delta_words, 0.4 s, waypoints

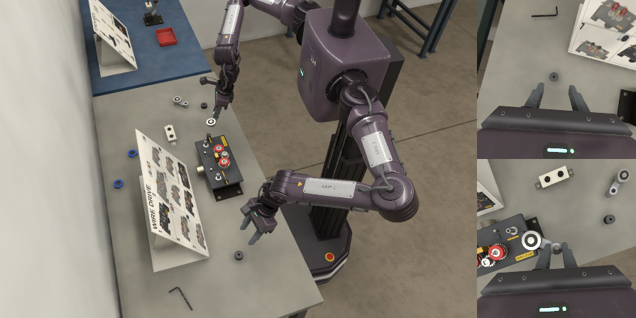R -96 1091 1142, -29 96 -1, -6 0 100, 22. L 27 1103 587, -39 90 -19, -44 0 90, 50. Base. Camera 1224, 0 77 63, 100 0 0

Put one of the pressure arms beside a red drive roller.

R left 25 up 1 near 83 tipnear 2 ccw 27 tipleft 3 close 22 L left 1 up 1 tipaway 0 B500500500
